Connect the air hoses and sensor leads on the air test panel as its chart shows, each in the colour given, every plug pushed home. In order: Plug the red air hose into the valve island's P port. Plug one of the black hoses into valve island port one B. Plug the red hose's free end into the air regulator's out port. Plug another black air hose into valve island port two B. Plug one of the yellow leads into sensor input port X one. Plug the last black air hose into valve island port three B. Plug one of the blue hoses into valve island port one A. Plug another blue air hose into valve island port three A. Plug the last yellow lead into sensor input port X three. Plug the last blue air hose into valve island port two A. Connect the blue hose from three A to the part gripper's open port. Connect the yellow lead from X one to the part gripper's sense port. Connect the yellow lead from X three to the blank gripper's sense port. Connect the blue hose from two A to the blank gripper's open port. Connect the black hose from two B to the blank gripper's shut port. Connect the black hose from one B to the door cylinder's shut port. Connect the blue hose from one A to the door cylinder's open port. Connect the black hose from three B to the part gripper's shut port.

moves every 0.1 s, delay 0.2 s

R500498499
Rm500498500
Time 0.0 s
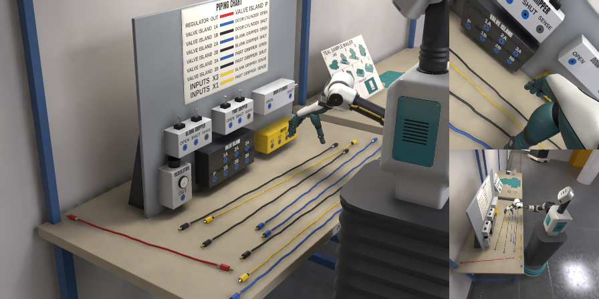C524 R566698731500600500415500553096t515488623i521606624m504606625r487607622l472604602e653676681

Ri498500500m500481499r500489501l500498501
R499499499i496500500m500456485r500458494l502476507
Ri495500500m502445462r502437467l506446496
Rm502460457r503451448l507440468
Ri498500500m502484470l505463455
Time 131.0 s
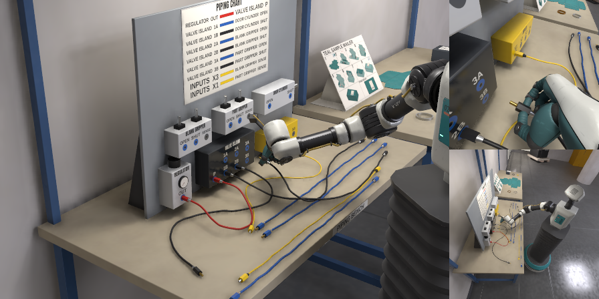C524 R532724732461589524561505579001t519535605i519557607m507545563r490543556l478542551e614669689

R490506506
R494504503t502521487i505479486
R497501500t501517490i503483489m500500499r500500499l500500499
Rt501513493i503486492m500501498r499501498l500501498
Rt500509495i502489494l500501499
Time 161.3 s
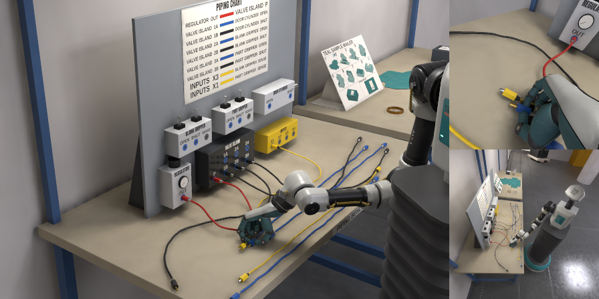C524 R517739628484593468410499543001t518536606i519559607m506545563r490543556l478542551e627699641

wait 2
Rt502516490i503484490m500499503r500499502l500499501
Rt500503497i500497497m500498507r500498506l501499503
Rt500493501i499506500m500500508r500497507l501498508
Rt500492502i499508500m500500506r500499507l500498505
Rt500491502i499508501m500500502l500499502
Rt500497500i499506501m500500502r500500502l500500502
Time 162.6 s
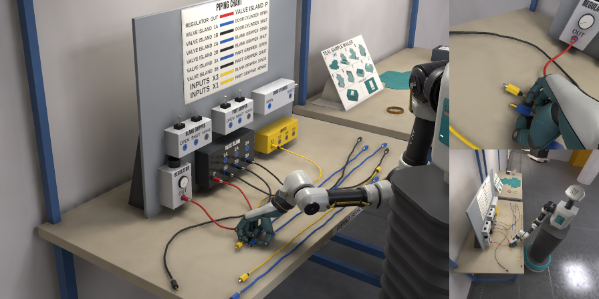C524 R517739628484593468410499543014t518527607i517568608m506543574r490540566l478539559e627699641

R505477510i500498500
R506477511i500497500
R505482510
R503489505
hold
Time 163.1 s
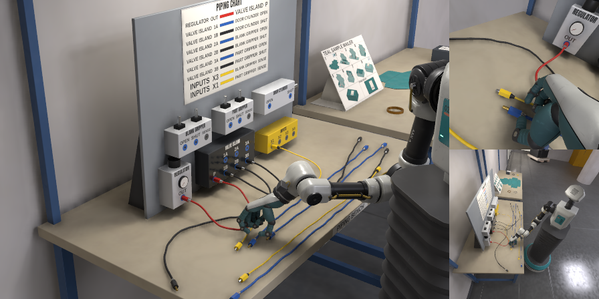C524 R519732631484593468410499544013t517527606i517567608m506543575r490540566l478539559e628698646

hold
hold
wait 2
R501499500
hold
hold
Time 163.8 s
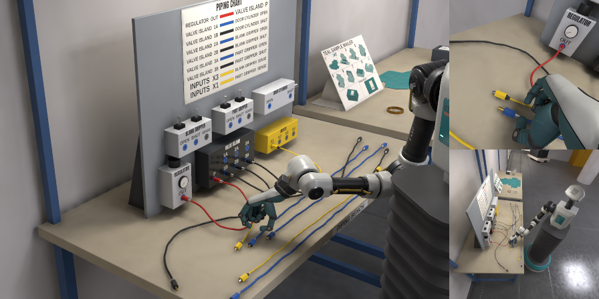C524 R519730632484593468410499543012t517527606i517566608m506543575r490540566l478539559e628697649

hold
R499502496502500499500t500502500
R496506493504501497500t500502499i501496498m500500499r500500499
R493511488507501496500t500503500i500497500m500500499r499500500
R492514486509501495500t500503499i501496499r500500499
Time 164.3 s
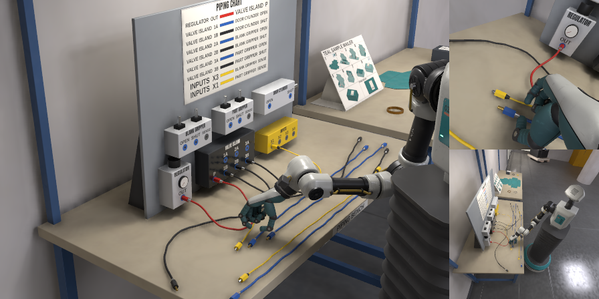C524 R519731632485594469410500543011t518528606i517566608m506543574r490540566l478539559e628697648

R494516487508501496500t500501500i500500501m500500501r500500501
R496515492505501497500t500502499i500497499m500500499r500500499
R498511496t500499500i500501500m500500501r500500501
R500507499t500499501i500501500
hold
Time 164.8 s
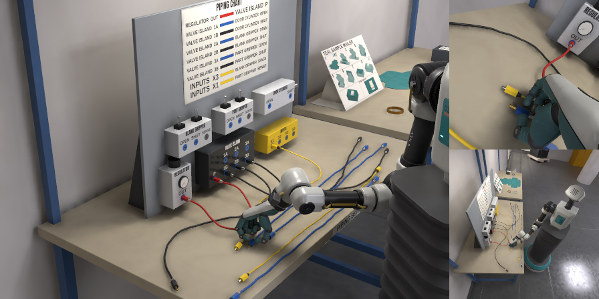C524 R517738628490597480411501545006t518532605i518562607m506543573r490540566l478539559e623699635

hold
hold
Rt500505500i500496501
hold
Ri500495500
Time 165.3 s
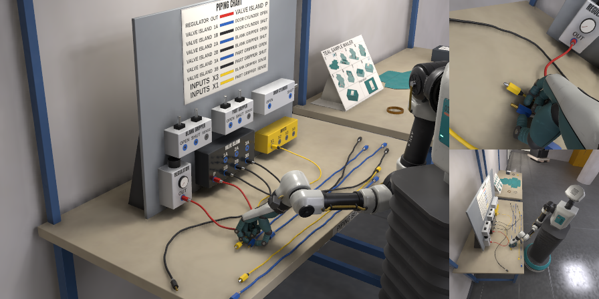C524 R517740628490597480411501545008t518531607i518563608m506543575r490540566l478539559e623700634

Rt500500499i500497499
Rt500505497i501493496m500500497r500500498l501500499
Rt501509495i502490494r500500497l501500497
Rt501511494i502489494m500500497r500500497
Rt501508496i502492496m500500497r500500497l500500498
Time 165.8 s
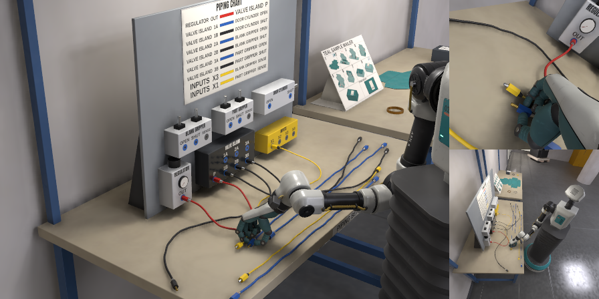C524 R517739628490597480411501545002t517534606i518559608m506543573r490540565l479540558e623700634

Rm500500497r500500497l500500498
Rt501509496i502491496m500500497r500500497l500500498
Rm500500497r500500497l501501498
Rt501510495i501490495m500500497r500500497l501501498
R500499497
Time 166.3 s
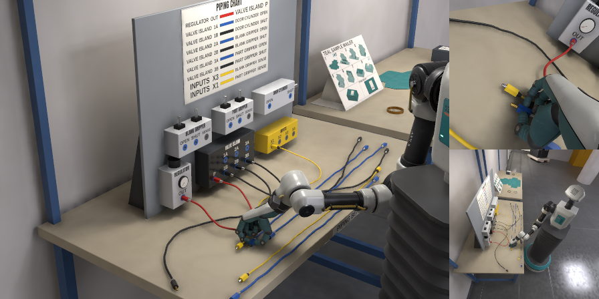C524 R517739628490597480411501545001t518535606i519558607m507543568r490540561l479540554e623700634

R501499495500499500500m500500497r500501498l500500498
R503498490500498500500
R505498484500496500500
R505498482500496500500m500501499r499501499l500501499
R504499485500497500500
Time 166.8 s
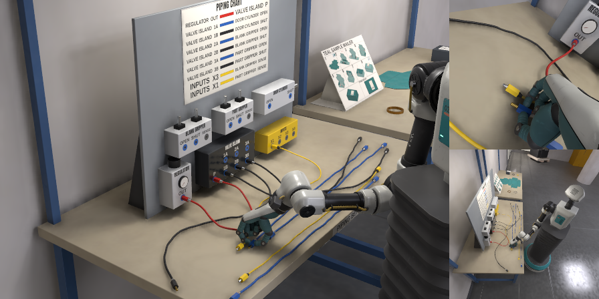C524 R517739626491597479410501544001t518535606i518558607m507543564r490541558l479540552e624700633

R503499491t501509495i502491495m500501500l500501500
R502499496500499500500t500503498i500498498m500500505r500500503l500499501
Rt499496501i499505500m500499509r500501505l501498504
R500499499t500493501i499508501m500499509r500499507l501498507
Rt500492501i499508501r500500504
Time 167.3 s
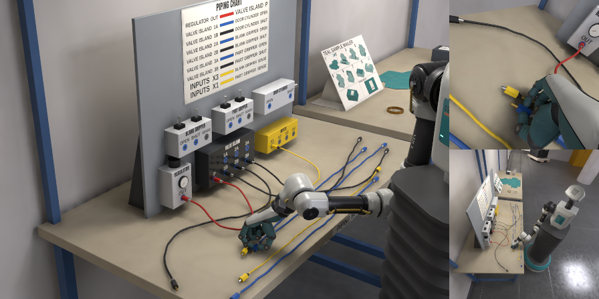C524 R519739621492597479408501540002t518534606i518559607m507544566r490541558l478541552e625700629

Rt500496500i499506500r500500502
Rm500500501r500500502l500500502
hold
R501495500496500502500
R501488502490500505500i500499501r500499501
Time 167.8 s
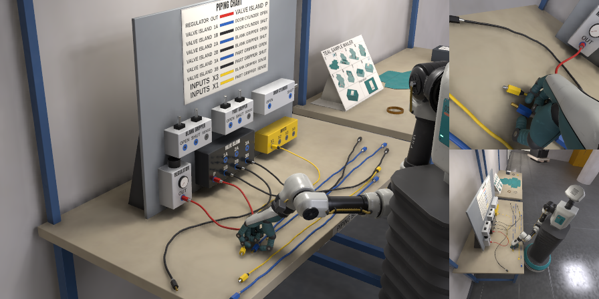C524 R519739621492597479408501540013t518527607i517568607m507543574r490541565l479539559e625700629

R501486503488500506500i500498501
R501490501492500504500i500498500
hold
hold
hold
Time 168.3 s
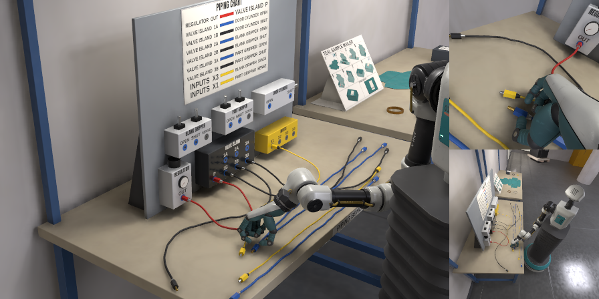C524 R519736622486593467408500540013t518527606i517567608m507543574r490540566l479539560e628700635

R500501500500501500500
R500504501500503500500
R500508501
R500510499500502500500
R499509498
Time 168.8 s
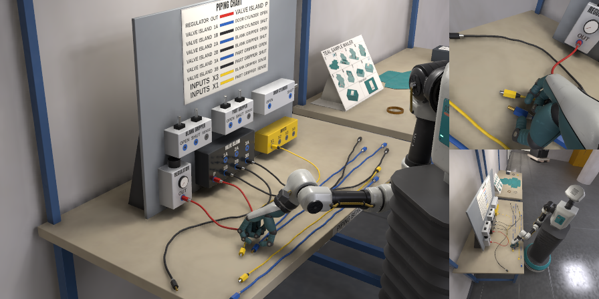C524 R519737622485593467409500542013t518527606i517567608m507543574r490540566l479539560e628700635

R499507497
hold
hold
hold
Rt500504500i501495500
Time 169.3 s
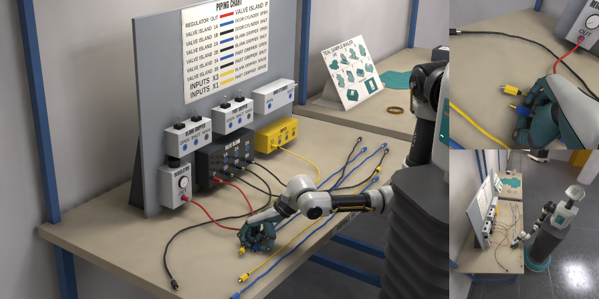C524 R518740621485593468410500543012t518527606i517566608m507543574r490540566l479539560e628700634

hold
hold
Rt499502500i500495500
Ri500495500
Rt500498500i501495500
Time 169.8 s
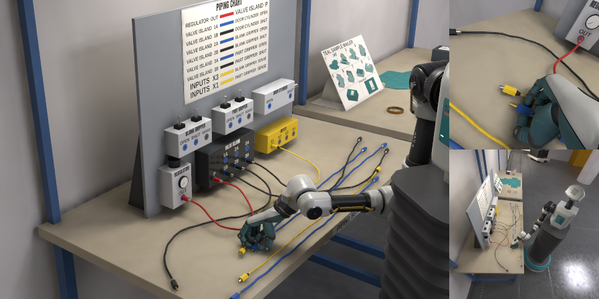C524 R518740621484593468410500543007t518531606i518563608m507543574r490540566l479539560e628700634

Rt500499500i500499499
Rt501510496i502490495m500500499r500500498l500500499
Rt502520490i503482488m500500497r500500497l500500497
Rt503525485i505477484r500500497l501500497
Rt503524485m500500497r500500497
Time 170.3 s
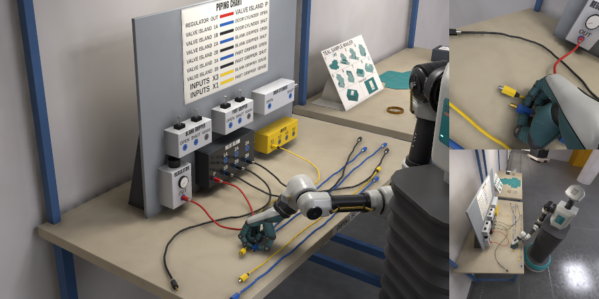C524 R518740621484593468410500543002t518533606i519558607m507543573r490540565l479539559e628700634

Rt504524485m500500497r500500497l501501498
Rm500500497r500500497l501500498
Rt504524484i505477484m500500497r500500497l500500498
Rm500500497r500501497l500500498
R501501500
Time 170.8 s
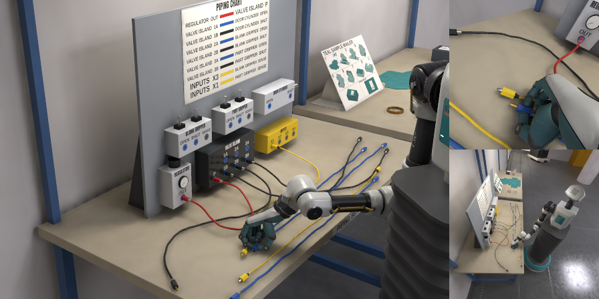C524 R518740621484593468410500543000t518535606i519558607m507543568r490540561l479540555e628700634

R501499500m500500497r500501498l500501498
R501495500
R501488500500502500500
R501481501499503500500t503523485i505477485m500501499r500501499l500501499
R501473503499506500500t502519488i504480488m500501498r500501498l500501498
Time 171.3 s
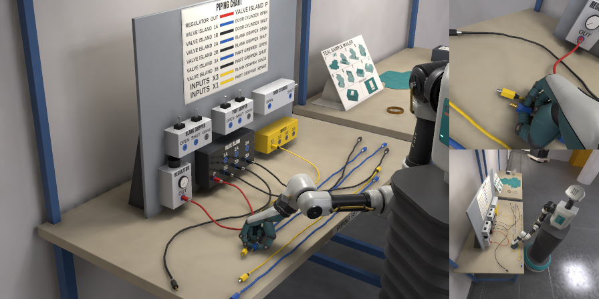C524 R518739621485593468410500543000t518535606i519558607m507543564r490541557l479540552e628700634

R500469506498510499500t502515491i503484491m500501498
R500467511498515498500t502511494i503487493m500501498r499501498l500501499
R500469515497518498500
R500474521497520498500m500501500r499502500
R500479526497521498500t502516491i503486492m500500501
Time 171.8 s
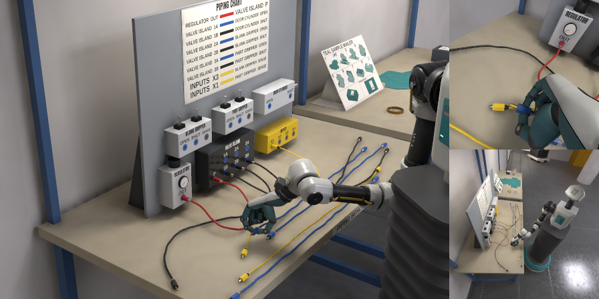C524 R518726625481593468418503557002t517534606i518558608m507545561r490542555l478542550e627700634

R500486531497521498500t502513493i503488494
R500490534497521498500
R500494536497521498500
R500495537497522498500
R500496538497522498500
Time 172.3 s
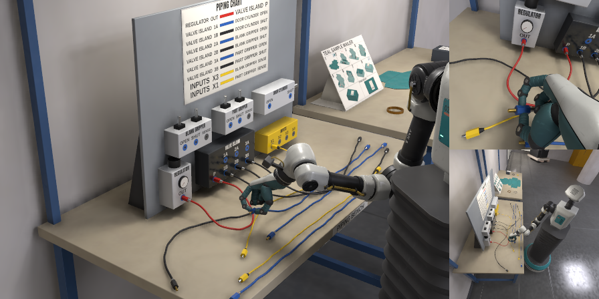C524 R518719639472591470442509581000t515535606i527555607m507545562r489544555l478542550e622698642

R500495538498522498500
R500496538498521498500t505513493i494490494
R500495538497521498500
R500495537497522498500
R499495537497522498500t506513493i495489493l500500501
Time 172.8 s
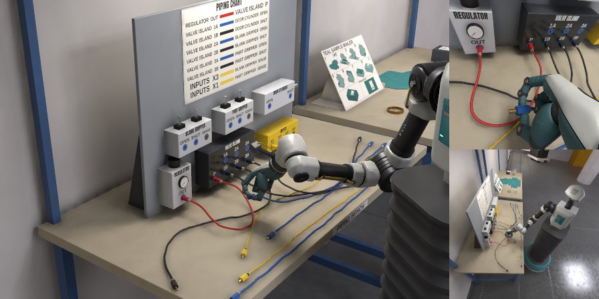C524 R517718658466591477474515596000t515535606i526555607m507545562r489544555l478542550e618694655

R499496537497522498500
R500496538497521498500
R500495537497521498500t504514492i501489494
R500494537497521498500
R500495538497522498500
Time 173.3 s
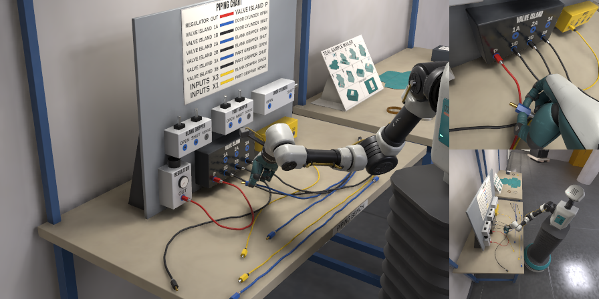C524 R517716676462591485510520597002t519534607i518557608m507545562r489544556l477542551e612687668

R500495537497522498500
R499495536497521498500
R498496536497520498500
R495497533497517498500
R491498530498514498500
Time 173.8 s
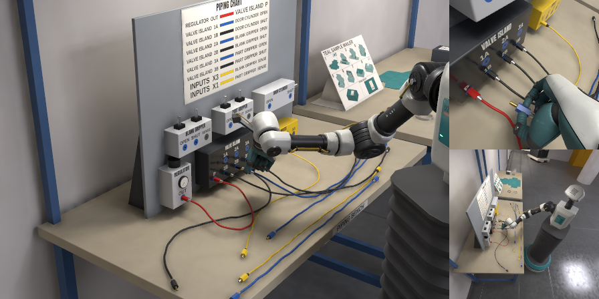C524 R516715695461592494544525587002t520534606i518557608m507545562r489544556l477542551e605678677

R486500525499509499500
R483502522500505500500
R482503516500502500500t502516491i503487492
R485503512t502519489i504484490r500499500
R489501508t502521487i504482489
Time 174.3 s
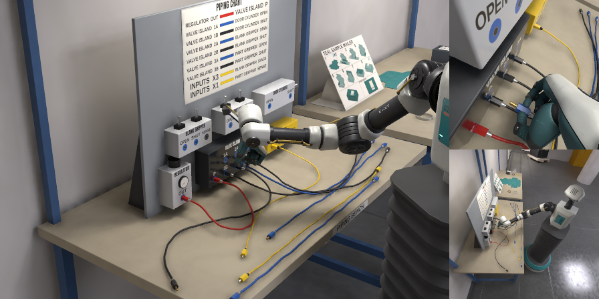C524 R510716709462592498559526577002t520534606i518557608m507545562r489544556l477542551e594674675

R493500505t502523485i504480487
Rt502519489i504483490r500501499l501500499
R499498500t502515492i503487493m500501499
Rt501513493i502489494
Rm499500500
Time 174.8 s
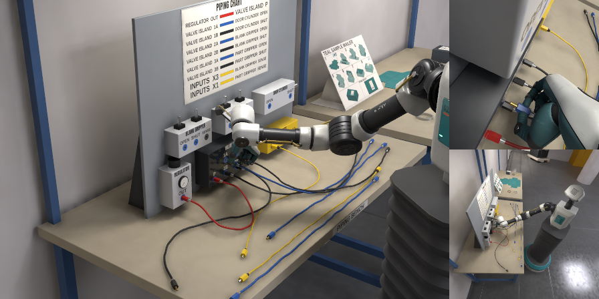C524 R505717712462592498559526577001t519535606i518557608m507545562r490543555l478542550e587672671

Rm500499501
hold
hold
R502497500
hold
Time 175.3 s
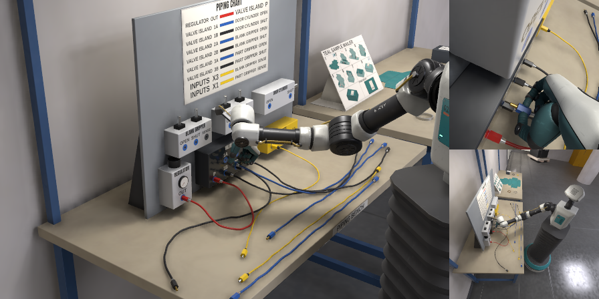C524 R505717712462592498559526577002t518534606i518558608m506545562r490544555l478542550e587672671

hold
hold
hold
R499497501499500499500
R497496503498500498500
R495496504
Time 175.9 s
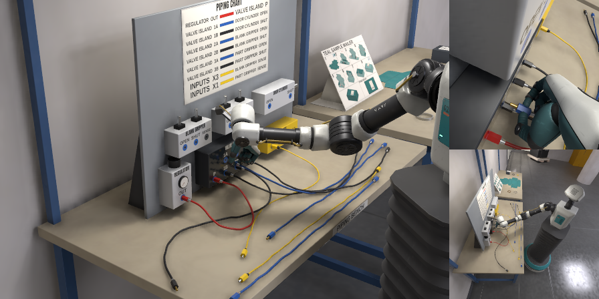C524 R506717712462592498559526577002t518534606i518558608m507545562r490544555l478542550e587672671

R495497504
R495498504500500499500
R495498504
hold
Rt503514492i503487492r500500501l500500501
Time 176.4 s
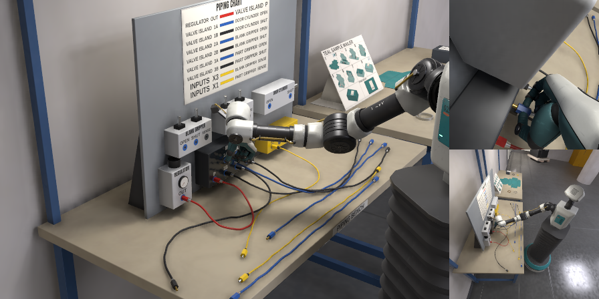C524 R503716714464593496559526576002t518534606i518558608m507545562r490544555l478542550e582669669

Rt503516491i503484491
Rt503519489i504482489
Rt504521487i505480487
R498497500t504524484i505477483
R496497500500502500500t505525483i506476482
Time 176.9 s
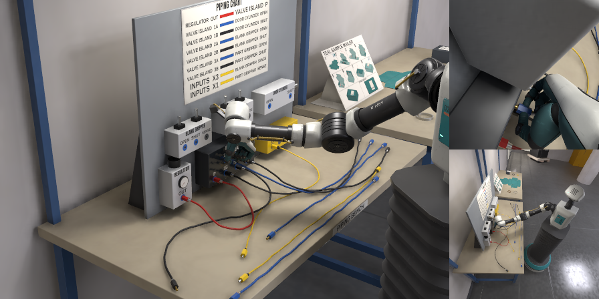C524 R503716715464593496559526576001t517535606i518558608m507545562r490544556l478542551e581669668

R494497501
R492497502500502501500
R492497502501502501500
R491496502
R491496502
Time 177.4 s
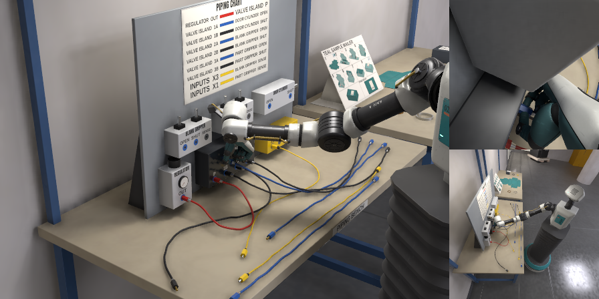C524 R501716715465593497562526574000t516536605i518558608m507545562r490544556l478542551e578667666

R490496502500501501500
R490496501
R492497499500501500500
hold
hold
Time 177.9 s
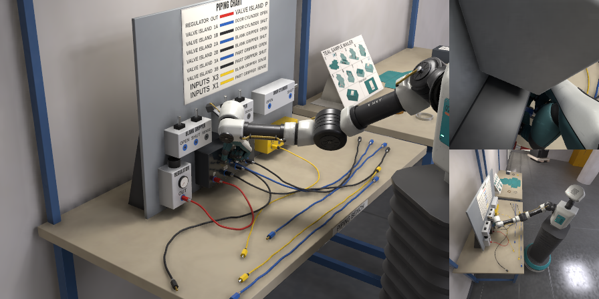C524 R500716716464593498564526573000t515537605i518558608m507545562r490544556l478542551e574665664

R493496499500500501500
hold
hold
R496497497
R499497496
R502497495
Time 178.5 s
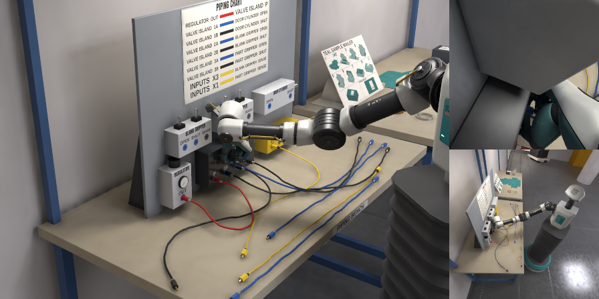C524 R500716716465594498564526572000t515537605i518558608m507545562r490544556l478542551e573664663

R504498494
R504498494
hold
hold
hold
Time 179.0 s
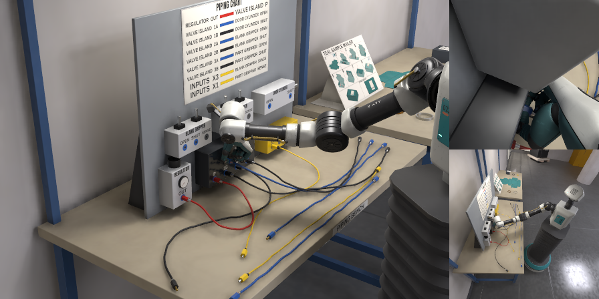C524 R500716716464593498564526573000t517536605i518558608m507545562r490544556l478542551e577667665

R502497498
hold
R503497498t503523484
hold
Rt502515491i504484490
Rt501503499i501496499
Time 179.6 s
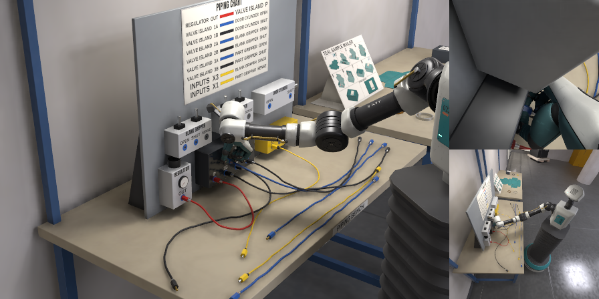C524 R500716716464593498564526573000t517536605i518558608m507545562r490544556l478542551e577666665

Rt501498500i500501500
Rt501496501i500503499
Rt500494500i499508499m500499502r500499501l500499501
Rt499492501i499507499m500499506r500499502l501498504
Rt500496500m500498507r500498503l501499503
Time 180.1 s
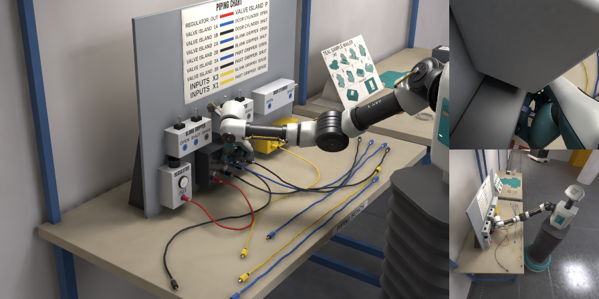C524 R500716716464593498564526573004t518533606i518561609m507545562r490544556l478542551e577667666

Rt500499500i500501500m500499507r500498507l501498505
R502497499i500499500m500500506l500500503
R504494497r500500504l500500503
R507490494r500500502l500500502
R510485491r500500502
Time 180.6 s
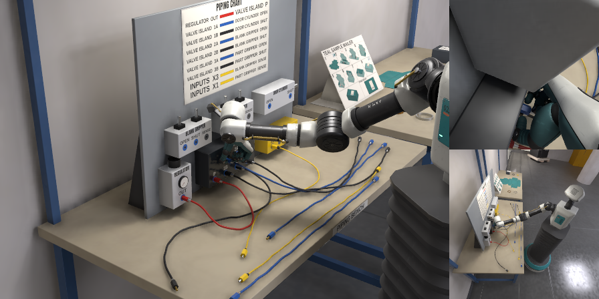C524 R500716715464593498564526573012t517527606i517567608m507543572r490541563l478540557e577667666

R515480489
R521477484l501500501
R526477480
R528480478r500499500l501499501
R526484480m500500501
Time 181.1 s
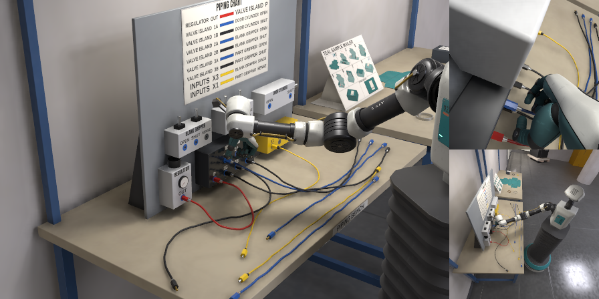C524 R506710711464593499564526573012t517528606i517566608m507543574r490541566l478540559e584670671

R520489485
R513493490
R506496494
hold
hold
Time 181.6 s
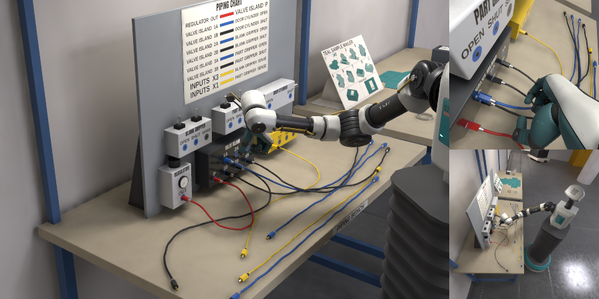C524 R516703704464593499564526573012t517528606i517566608m507543574r490540566l479539560e596670680

hold
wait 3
R500498499
hold
hold
hold
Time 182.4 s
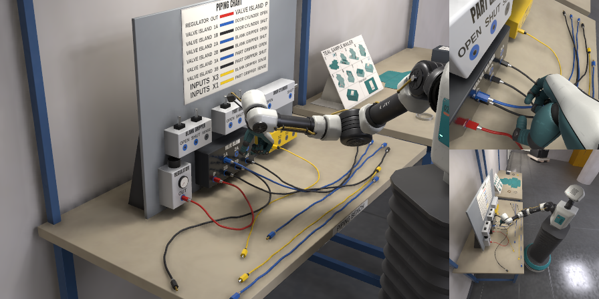C524 R516703703464593498564526572012t517528606i517566608m507543574r490540566l479539560e596670681

B500499498
B499497489
B498495473
B496492457
B495489443
B493487434
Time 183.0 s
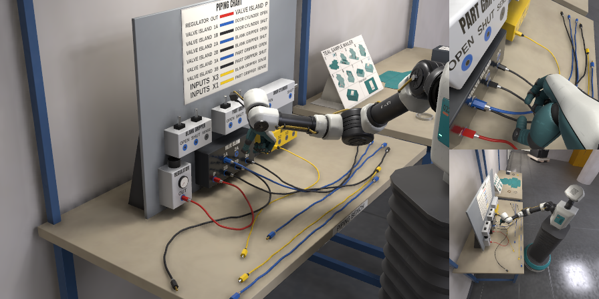C524 R520703708464593500566526570012t517528606i517566608m507543574r490540566l479539560e599670683

B493486427
B492486425
B493486426
B493487432
B494490443
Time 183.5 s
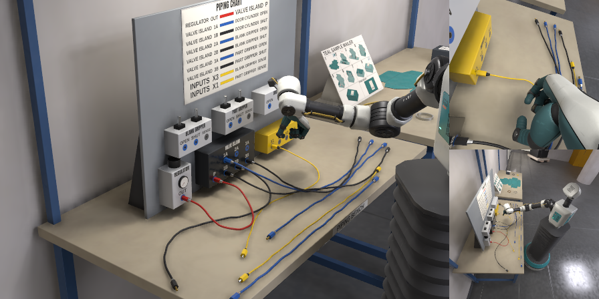C524 R554703741465593508581526553012t517528606i517566608m507543574r490540566l479539560e626670698

B495492455
B497495471
B499497486
hold
hold
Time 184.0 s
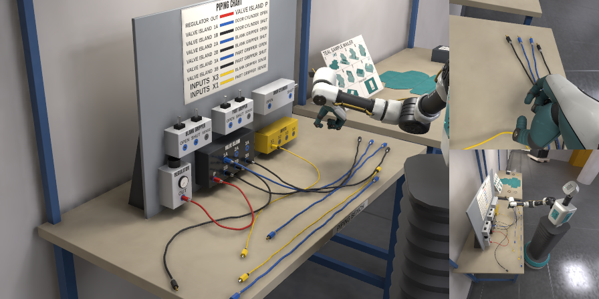C524 R587703760467593514589526537012t517528606i517566608m507543574r490540566l479539560e649670705

hold
hold
hold
R502499498500498499500
R503500496500496498500
